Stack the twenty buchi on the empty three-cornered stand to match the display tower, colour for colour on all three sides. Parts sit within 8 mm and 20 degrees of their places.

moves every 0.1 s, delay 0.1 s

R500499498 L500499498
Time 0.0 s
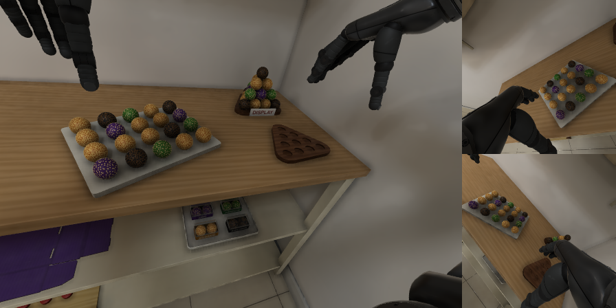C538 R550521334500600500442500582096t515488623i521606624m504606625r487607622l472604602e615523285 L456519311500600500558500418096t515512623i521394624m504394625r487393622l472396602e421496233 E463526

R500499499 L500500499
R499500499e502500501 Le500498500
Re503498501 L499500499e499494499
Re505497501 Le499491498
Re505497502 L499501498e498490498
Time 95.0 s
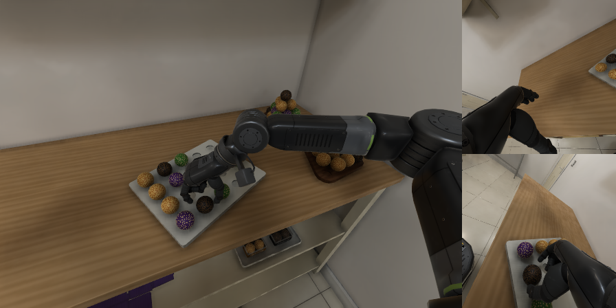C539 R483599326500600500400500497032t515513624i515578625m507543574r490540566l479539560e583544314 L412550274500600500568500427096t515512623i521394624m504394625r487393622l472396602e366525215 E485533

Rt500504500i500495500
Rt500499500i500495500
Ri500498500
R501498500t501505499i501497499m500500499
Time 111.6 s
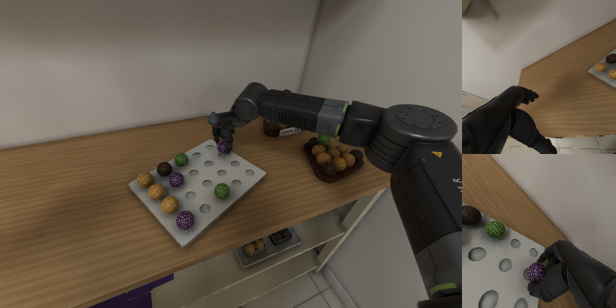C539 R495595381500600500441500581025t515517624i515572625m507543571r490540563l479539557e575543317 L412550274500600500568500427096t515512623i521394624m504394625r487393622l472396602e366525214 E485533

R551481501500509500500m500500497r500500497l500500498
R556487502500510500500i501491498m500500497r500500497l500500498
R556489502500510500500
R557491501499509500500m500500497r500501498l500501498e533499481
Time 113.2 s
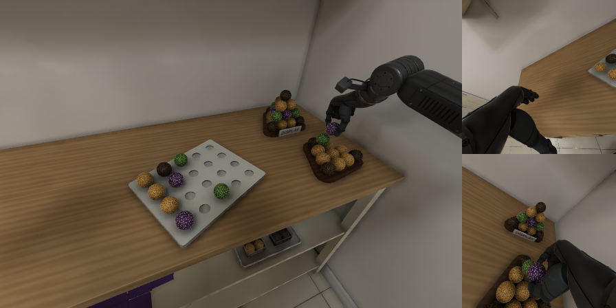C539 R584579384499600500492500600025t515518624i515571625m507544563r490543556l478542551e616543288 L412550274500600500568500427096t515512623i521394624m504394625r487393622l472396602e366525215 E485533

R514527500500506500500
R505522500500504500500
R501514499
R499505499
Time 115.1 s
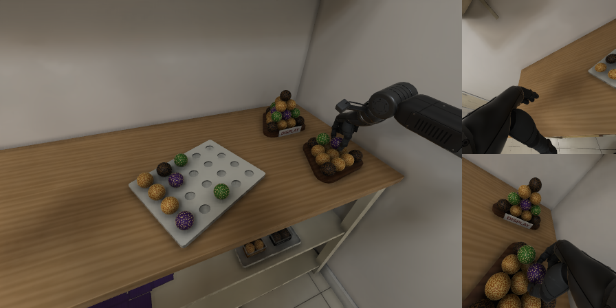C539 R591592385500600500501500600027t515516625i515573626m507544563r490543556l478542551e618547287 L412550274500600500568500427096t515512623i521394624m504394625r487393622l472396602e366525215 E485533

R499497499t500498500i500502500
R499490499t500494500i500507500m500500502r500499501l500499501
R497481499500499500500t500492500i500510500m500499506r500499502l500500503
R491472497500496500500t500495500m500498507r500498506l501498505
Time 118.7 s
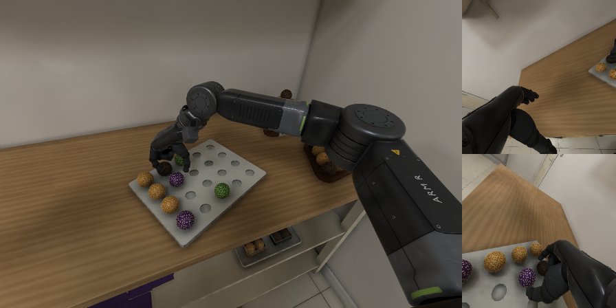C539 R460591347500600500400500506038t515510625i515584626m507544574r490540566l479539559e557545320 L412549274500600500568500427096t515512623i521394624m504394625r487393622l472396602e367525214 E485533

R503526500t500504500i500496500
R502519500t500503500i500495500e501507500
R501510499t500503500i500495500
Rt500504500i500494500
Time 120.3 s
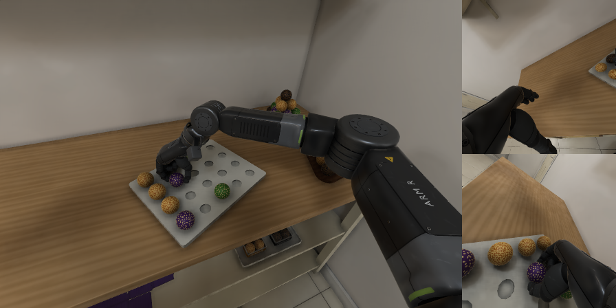C539 R461601347500600500400500506025t515518624i515571625m507544567r491540560l479539553e558550321 L412550274500600500568500427096t515512623i521394624m504394625r487393622l472396602e367525214 E485533

R509478501
R520472504500502500500m500500497l500501499
R533473508500504500500t500508499m500501498r499501499l500501499
R545480511500505500500e536489493
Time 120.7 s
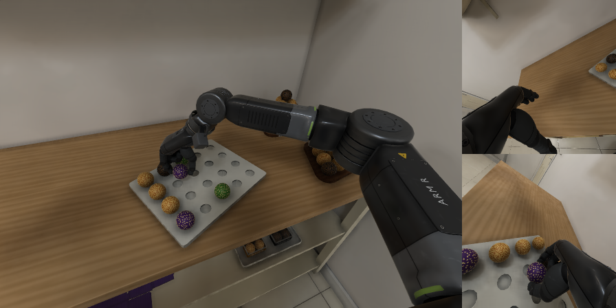C539 R466593348500600500400500507025t515518624i515571625m507544564r491541557l479540552e561547320 L412550274500600500568500427096t515512623i521394624m504394625r487393622l472396602e367525214 E485533

R552487513500506500500
R555492514500506500500m500500499r500502499l500501500
R554493514500506500500
R554494513500506500500
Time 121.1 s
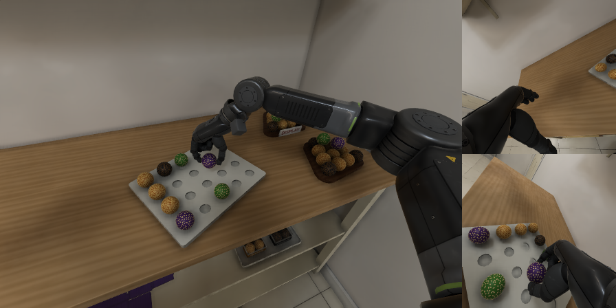C539 R487588354500600501401500516025t515518624i515571625m507545563r490542556l478541551e577545316 L412550274500600500568500427096t515512623i521394624m504394625r487393622l472396602e366525214 E485533

R554494513500506500500e535500484
R554494514500505500500e534499482
R554494513499505500500e529499483
R554495513499506499500
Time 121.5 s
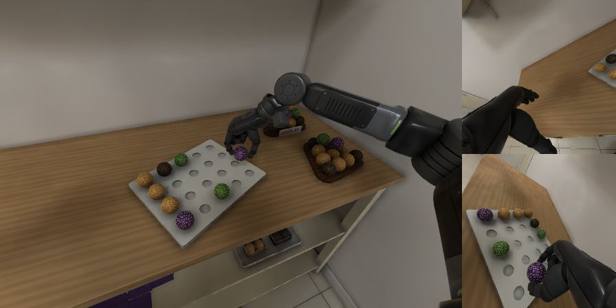C539 R510586360499600501403499524025t515518624i515571625m507545562r490543556l478542551e593545309 L412550274500600500568500427096t515512623i521394624m504394625r487393622l472396602e366525214 E485533

R553493513500506499500
R553494513500506500500
R553494514500506500500
R553494514500506500500
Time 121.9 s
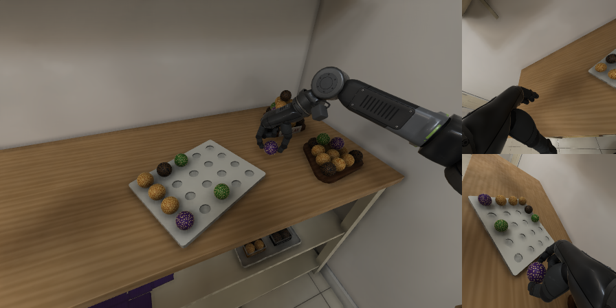C539 R535584367500600500406500534025t515518624i515571625m507545562r490543556l478542551e605547301 L412550274500600500568500427096t515512623i521394624m504394625r487393622l472396602e366525215 E485533

R553494513500505499500e514498487
R553494513500505499500e512497488
R552493513500506500500e509499491
R553494514500506500500e507500492
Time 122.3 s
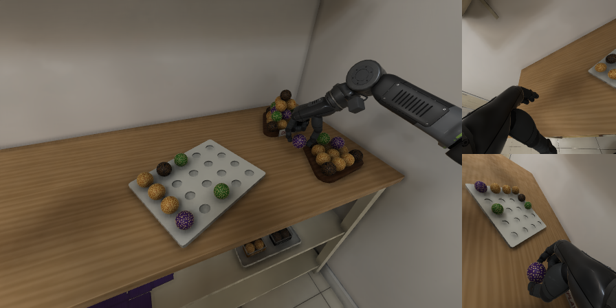C539 R555582371500600500408500540025t515518624i515571625m507545562r490543556l478542551e609546296 L412550274500600500568500427096t515512623i521394624m504394625r487393622l472396602e366525214 E485533

R551498513500506500500
R550505512500506499500
R540512510500505499500
R525519507500504499500
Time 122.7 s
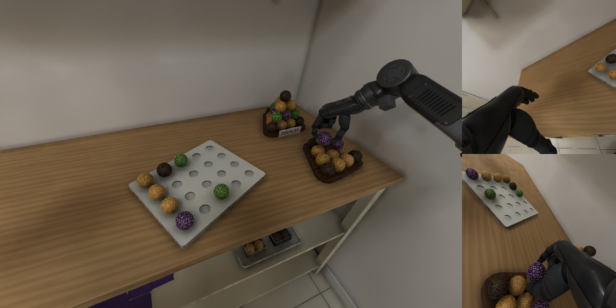C539 R576583377500600500412500548025t515518624i515571625m507545562r490543556l478542551e611548294 L412550274500600500568500427096t515512623i521394624m504394625r487393622l472396602e366525215 E485533

R513520503500503499500
R505514500
R501507499501501500500
R499502499
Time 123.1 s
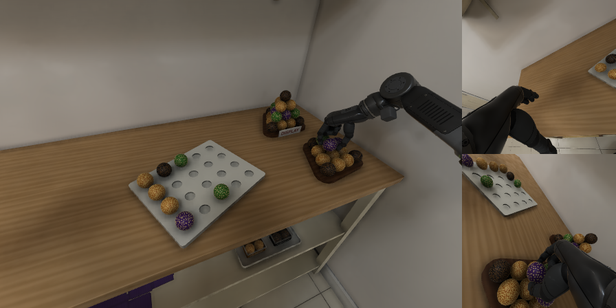C539 R581591379500600500414500551025t515518624i515571625m507545562r490543556l478542551e612551293 L412550274500600500568500427096t515512623i521394624m504394625r487393622l472396602e366525215 E485533

hold
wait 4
R498498499
hold
hold
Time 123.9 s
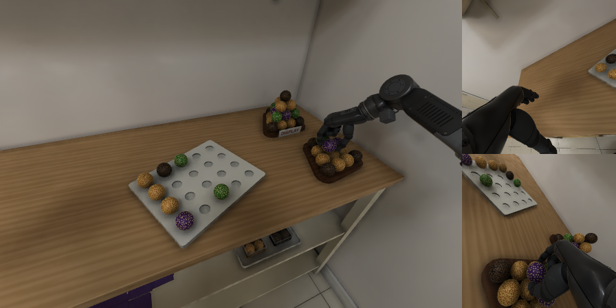C539 R581591379500600500414500551025t515518624i515571625m507545562r490543556l478542551e613551293 L412550274500600500568500427096t515512623i521394624m504394625r487393622l472396602e366525215 E485533

hold
R499502500t500504500i500495500
R500504501t500501500i500499500
R500504501t500499500i500501500
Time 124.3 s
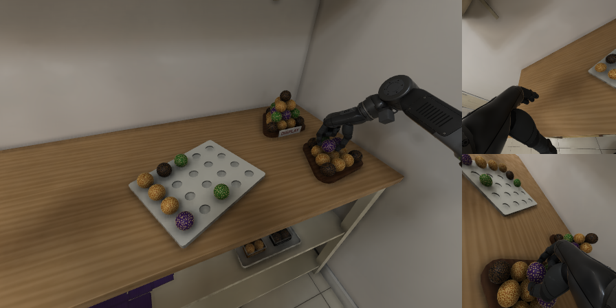C539 R580592379500600500414500551026t515517624i515572626m507545562r490543556l478542551e613551293 L412550274500600500568500427096t515512623i521394624m504394625r487393622l472396602e366525215 E485533

Rt500499500i500502500
Rt500498500i500502500
R500496499t500497500i500503500
R499489498t500492500i500509500m500499504r500498503l500498502
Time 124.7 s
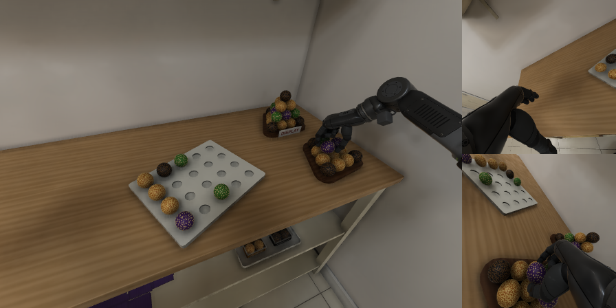C539 R581593379500600500414500551030t515515624i515574626m507545562r490543556l478542551e612551294 L412550274500600500568500427096t515512623i521394624m504394625r487393622l472396602e366525215 E485533

R497482497t500494500i500509500m500499506r500497504l501497503
R487477492500498500500t500497500m499500507r500498506l501498505
R476477485500497500500m499500506e504490496
R464483478500495500500i500501500m500500505l500499503
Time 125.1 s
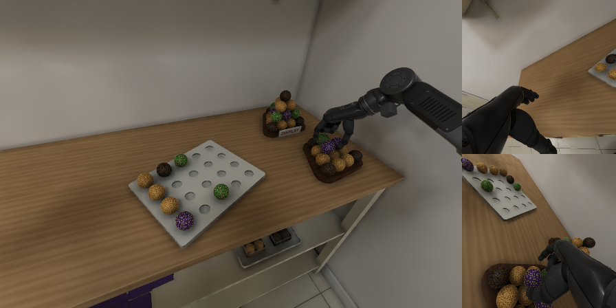C539 R577585377500600500413500550040t515509624i515583626m506544569r490540561l479539555e612550293 L412550274500600500568500427096t515512623i521394624m504394625r487393622l472396602e366525215 E485533

R456492473500494500500m500500504r500500502l500500502
R452498471500494500500r500500502l500500502
R452502470499494500500r500500502
R451504470499494500500r500500502l500500502
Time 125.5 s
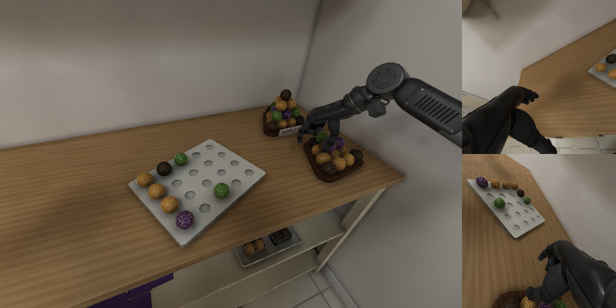C539 R557582364501600500409500542040t515509624i515584626m506544574r490540565l479539558e615548290 L412549274500600500568500427096t515512623i521394624m504394625r487393622l472396602e366525215 E485533

R452504471500494501500e499498501
R451504471500494501500e496495504
R452503471500494500500
R451504470500494500500
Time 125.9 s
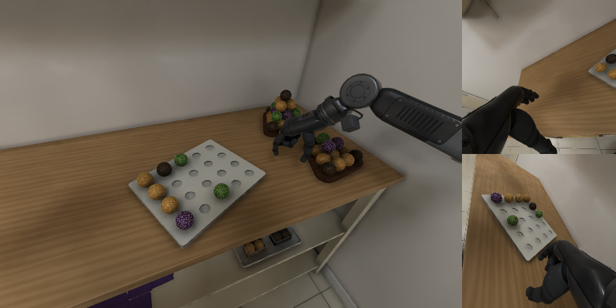C539 R539585354500600500406500535040t515509624i515584626m506544574r490540566l478539560e614548291 L412550274500600500568500427096t515512623i521394624m504394625r487393622l472396602e366525215 E485533

R452504471500494500500
R453503472500494501500
R452503471499494501500e482495517
R452504470500494500500
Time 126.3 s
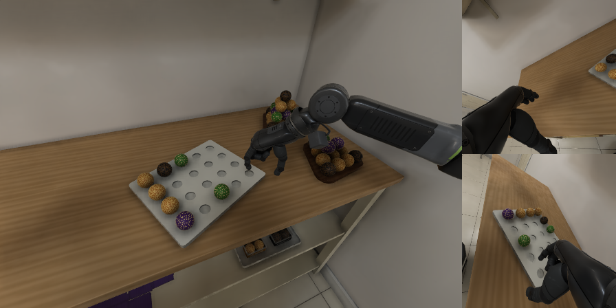C539 R518587342500600500403500526040t515509624i515584626m506544574r490540566l478539560e609547297 L412550274500600500568500427096t515512623i521394624m504394625r487393622l472396602e366525215 E485533

R452503471500494500500
R453503471500494501500
R452504471500494501500e468494521
R453504471500495500500
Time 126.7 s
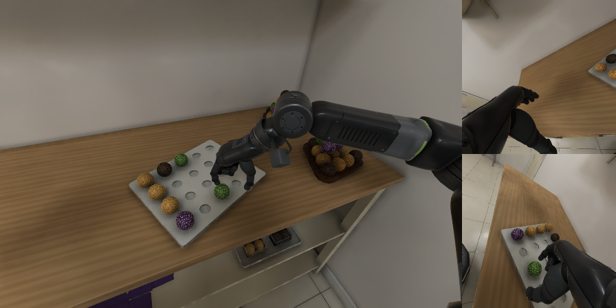C539 R496589329500600500401500517040t515509624i515584626m506544574r490540566l478539560e595544308 L412550274500600500568500427096t515512623i521394624m504394625r487393622l472396602e366525215 E485533

R453503471500494500500
R458503474500494501500
R463503477500494501500
R473501483500496501500e472496509
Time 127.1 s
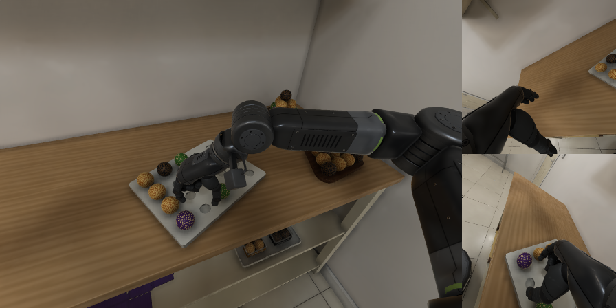C539 R479590319500600500400500509040t515509624i515584626m506544574r490540566l478539560e583543314 L412550274500600500568500427096t515512623i521394624m504394625r487393622l472396602e366525215 E485533

R481500487500497500500e480495506
R491500493e489498503
Re497500501
hold
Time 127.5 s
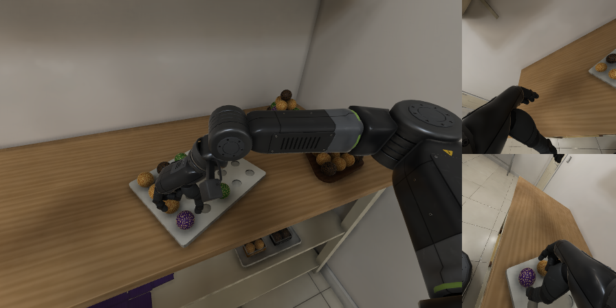C539 R472591314501600500400501505040t515509624i515584626m506544574r490540566l478539560e574541317 L412550274500600500568500427096t515512623i521394624m504394625r487393622l472396602e367525215 E485533

hold
hold
hold
R502499500
hold
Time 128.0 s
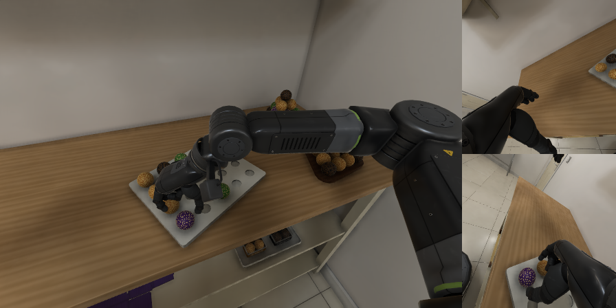C539 R472591315500600500400500506040t515509624i515584626m506544574r490540566l478539560e574541317 L412550274500600500568500427096t515512623i521394624m504394625r487393622l472396602e366525215 E485533

R502499500
hold
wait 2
R502513499t500505500i500496500
R502525498
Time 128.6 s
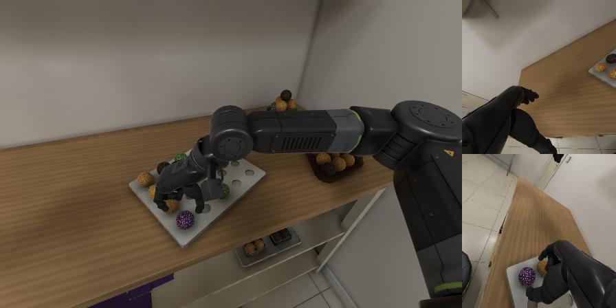C539 R472591315500600500400500506040t515509624i515584626m506544574r490540566l478539560e575542317 L412550274500600500568500427096t515512623i521394624m504394625r487393622l472396602e366525215 E485533

R502527498i500495500
R501520499t500504500i500495500
R501510500i500495500
R501503500t500504500i500494500
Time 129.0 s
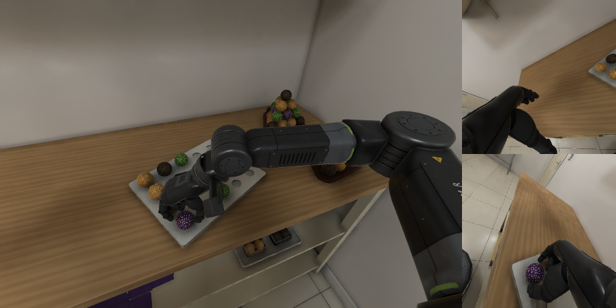C539 R473601314501600500400501506032t515514624i515578626m506544574r490540566l478539560e575547317 L412550274500600500568500427096t515512623i521394624m504394625r487393622l472396602e366525215 E485533

Rt500504500i500494500
Rt500499500i500494500
R501498499t500502499i500497499
R501495499t501507499i501493498m500500498r500500498l501501498
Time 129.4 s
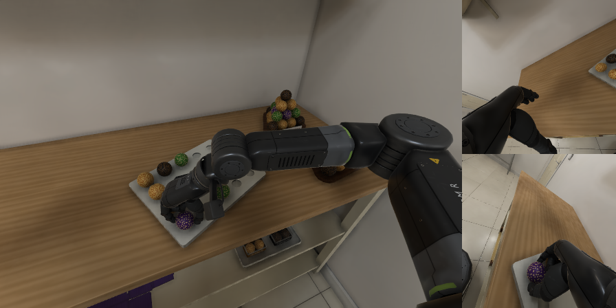C539 R473602315500600500400500506028t514515625i515573626m506544574r490540566l478539560e575547318 L412550274500600500568500427096t515512623i521394624m504394625r487393622l472396602e366525215 E485533

R501490500500501501500t501511499i501492499m500500497r500500497
R504483501500505501500i501493499m500500497r500500497l501501497
R508479503500509500500t501510499i501492499m500500497r500500497e508484496
R516478507500514500500i501491498m500500497r500500497l500500498
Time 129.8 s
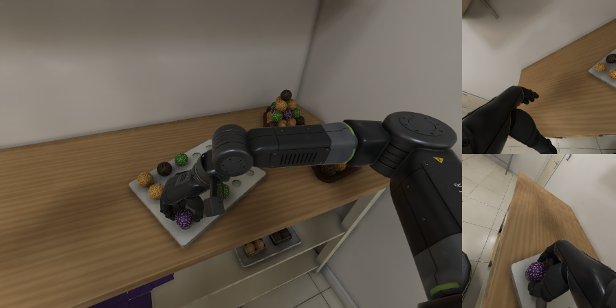C539 R473598315500600500400500508025t515518624i515572626m506544571r490540563l479540558e576546317 L412550274500600500568500427096t515512623i521394624m504394625r487393622l472396602e366525214 E485533

R524480510500518500500m500500497r500500497l500500498
R531484513500520500500
R534489515500519500500m500500497r500501497l500501498
R535493516500519500500
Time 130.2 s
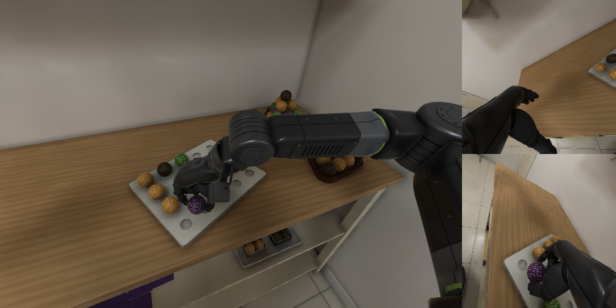C539 R482590319500600500405500532025t515518624i515572625m506544568r490540560l479540555e584540313 L412550274500600500568500427096t515512623i521394624m504394625r487393622l472396602e366525215 E485533

R535495517500519500500m500500497r500501498l500501498
R535496517500519499500e527496484
R535496516500519499500m500501498r500501498l500501498
R535495516500519499500
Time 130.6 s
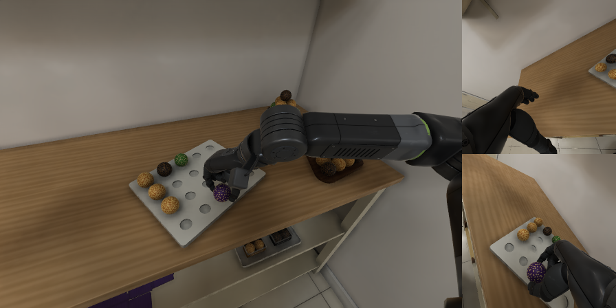C539 R496589326500600500418500557025t515518624i515572625m506544564r490541558l478541553e596540307 L412550274500600500568500427096t515512623i521394624m504394625r487393622l472396602e366525215 E485533

R535496516500519500500
R535496517501519500500m500500499r499501499
R535496517500519500500
R535496516500519499500
